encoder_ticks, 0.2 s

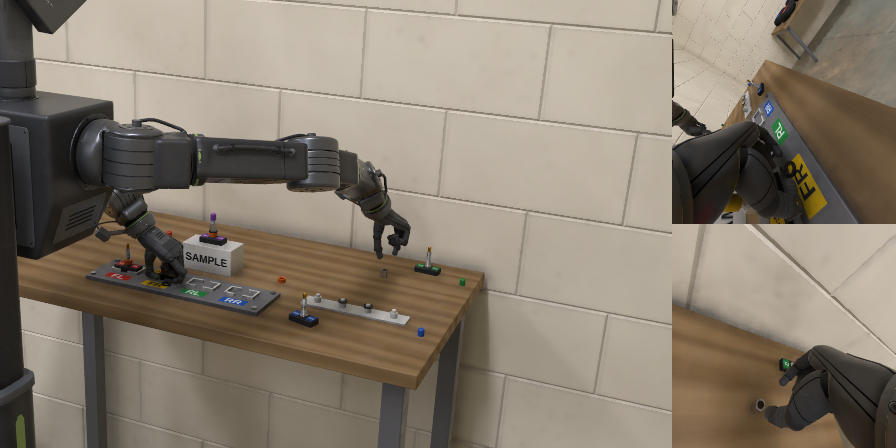R joints 85 48 -109 55 68 -44 57, 664 -459 919, 0 0 -100, 85 -53 0, 17, tips 13 18 105, 13 60 105, 5 37 62, -8 33 56, -18 33 50. L joints 83 19 -116 113 45 -34 23, 375 -78 875, 19 0 -98, 0 100 0, 19, tips 14 -18 91, 14 -61 91, 5 -36 62, -8 -34 55, -18 -33 50. Torso joints 761. Base. Camera -1048 -973 1567, 89 33 -31, 37 -93 5
3018,2591,809,2679,2818,1549,2699,17,13,18,105,13,60,105,5,37,62,-8,33,56,-18,33,50,2994,2267,728,3335,2560,1665,2313,19,14,-18,91,14,-61,91,5,-36,62,-8,-34,55,-18,-33,50,761,0,0,2048

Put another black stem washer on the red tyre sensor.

3018,2591,809,2679,2818,1549,2699,17,13,18,105,12,60,105,5,36,63,-8,33,56,-18,33,50,2991,2265,727,3331,2559,1665,2312,19,14,-17,90,13,-61,91,5,-36,62,-8,-34,56,-18,-33,50,761,0,0,2048
